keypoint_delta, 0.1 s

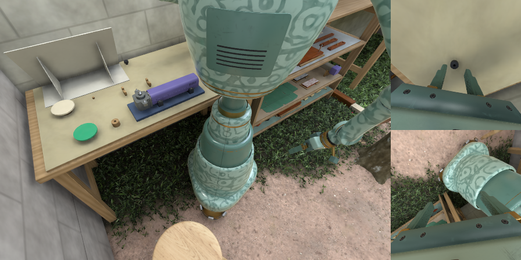R 478 764 505, -40 89 22, -89 -32 -31, 110. L 9 562 1117, -1 100 1, -98 -1 20, 42. Base. Camera 1408, -1 77 64, 100 1 0

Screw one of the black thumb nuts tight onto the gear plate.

R500500500 L501507501500500500500500499
